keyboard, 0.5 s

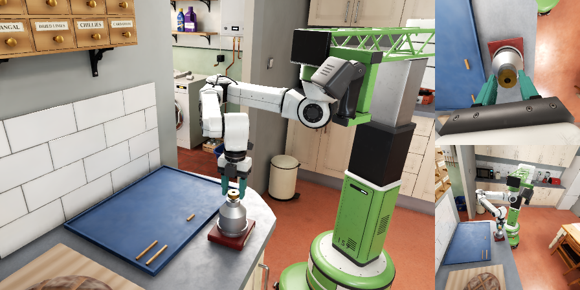R 57 523 831, 0 100 0, 92 0 -38, 46. Base. Camera 689, 0 40 92, 100 -1 0

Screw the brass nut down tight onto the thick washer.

> x38
